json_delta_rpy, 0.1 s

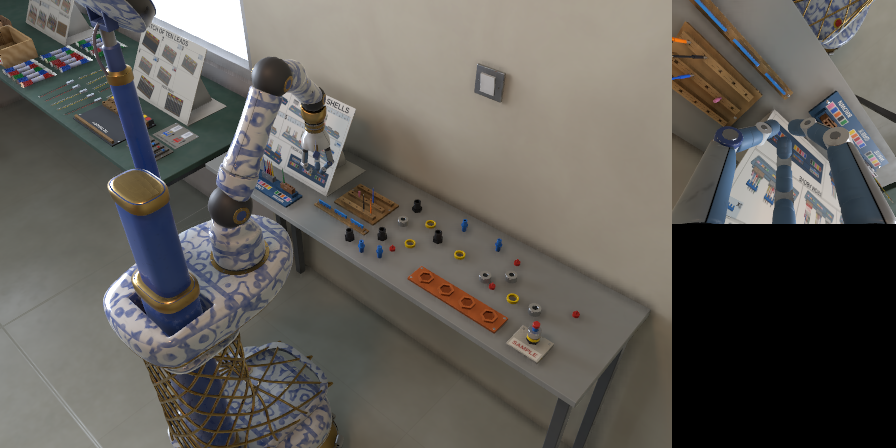R 464 110 913, 0 0 -100, -30 95 0, 13, tips 0 -14 146, 12 7 146, -12 7 146. Base. Camera -624 -1099 2099, 52 55 -66, 70 -72 -4

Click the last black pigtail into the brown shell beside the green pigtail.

{"arm": {"position": {"x": 6.0, "y": -21.9, "z": 0.0}, "rotation": {"roll": 0.1, "pitch": 0.2, "yaw": 3.1}}}
